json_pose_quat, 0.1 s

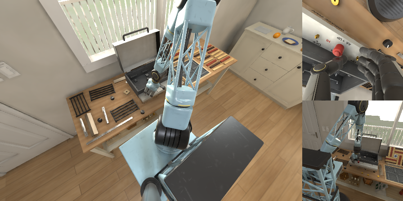R 485 -200 148, 27 6 -96, -45 89 -7, 33, tips 0 -28 175, 30 28 178, 0 28 178, -30 28 178. Base. Camera -5 162 954, 42 -32 -85, -60 -80 0
{"arm": {"position": [0.485, -0.200, 0.148], "rotation": [0.141, -0.234, 0.962, -0.001], "gripper": 0.033, "thumb": [0.000, -0.028, 0.175], "index": [0.030, 0.028, 0.178], "middle": [0.000, 0.028, 0.178], "ring": [-0.030, 0.028, 0.178]}, "base": [0.000, 0.000, 0.000]}

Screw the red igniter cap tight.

{"arm": {"position": [0.495, -0.211, 0.148], "rotation": [0.142, -0.234, 0.962, -0.001], "gripper": 0.035, "thumb": [0.000, -0.030, 0.176], "index": [0.030, 0.027, 0.178], "middle": [0.000, 0.029, 0.178]}}
